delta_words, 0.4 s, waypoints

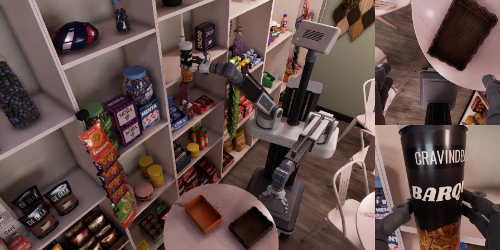R -40 611 1257, -89 0 45, 45 0 89, 57, tips 0 -38 145, 12 37 147, -12 37 147. L 403 1242 786, 0 100 0, -87 0 49, 126, tips 0 75 145, 12 -74 147, -12 -74 147. Camera 2254, -3 64 77, 100 5 0

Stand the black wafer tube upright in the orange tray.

R right 2 down 83 near 80 ccw 27 close 15t500518497i500485498m500485498 L right 0 tipaway 0
